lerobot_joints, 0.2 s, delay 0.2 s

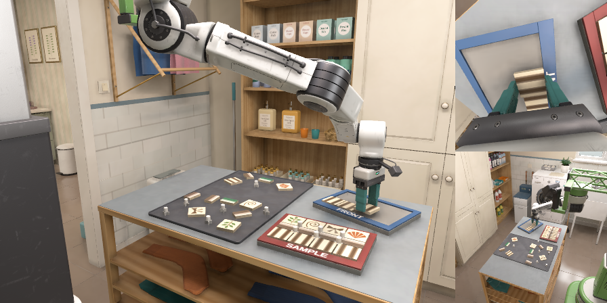R joints 72 71 -112 74 76 -64 -62, 774 -373 49, 0 0 -100, -94 33 -1, 55. Torso joints 600. Base. Camera -278 -566 472, 80 54 -24, 56 -83 -2
{"j1.pos": 72.3, "j2.pos": 70.6, "j3.pos": -112.3, "j4.pos": 74.2, "j5.pos": 75.5, "j6.pos": -63.9, "j7.pos": -61.5, "grip.pos": 59, "t1.pos": 600.5, "forward.pos": 0.0, "left.pos": 0.0, "turn_left.pos": 0.0}

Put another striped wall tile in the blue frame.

{"j1.pos": 72.1, "j2.pos": 70.2, "j3.pos": -112.5, "j4.pos": 73.8, "j5.pos": 75.3, "j6.pos": -63.7, "j7.pos": -61.5, "grip.pos": 53, "t1.pos": 600.5, "forward.pos": 0.3, "left.pos": -0.1, "turn_left.pos": 0.0}
